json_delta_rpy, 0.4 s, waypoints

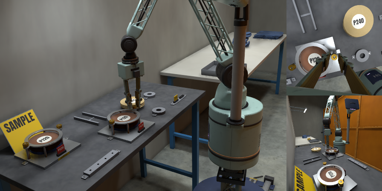R 522 217 957, 0 0 -100, -57 -82 0, 38. Base. Camera -128 1652 1619, 36 -86 -36, -93 -36 -6

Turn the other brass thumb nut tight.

{"arm": {"position": {"x": 0.2, "y": -0.3, "z": 0.0}, "rotation": {"roll": 0.3, "pitch": 0.2, "yaw": 36.8}}}
